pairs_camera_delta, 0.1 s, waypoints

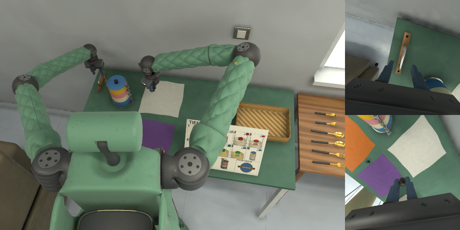R -110 -148 1731, 5 51 86, 62 -69 38, 17. L -487 -274 2021, 5 51 86, 99 9 -11, 46. Base. Camera 1672, -5 -51 -86

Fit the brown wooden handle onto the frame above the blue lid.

R: position x=-3 y=-4 z=-4 grip=-16 | L: position x=+0 y=+4 z=+8 rotation rx=+0.0 ry=+0.4 rz=+0.3
